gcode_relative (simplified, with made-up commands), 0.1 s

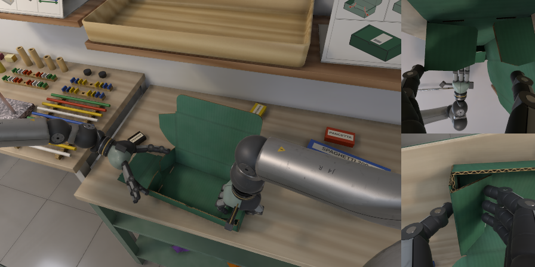R 485 -159 61, 15 8 -98, 2 100 9, 40, tips 0 -29 145, 23 30 147, 0 28 146, -23 27 146. L 509 114 83, 3 -91 -41, 99 -4 15, 126, tips 0 74 145, 23 -103 129, 0 -72 147, -23 -100 132. Base. Camera 142 -216 763, 61 27 -75, 35 -94 -6

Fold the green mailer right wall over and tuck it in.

T1 G91 G1 X0.0 Y0.0 Z0.0 A0.0 B0.0 C0.0 S39.1
T1 M100 (index) 0.0 -1.0 0.0
T2 G91 G1 X2.9 Y0.6 Z-2.7 A0.5 B0.0 C0.5 S125.5
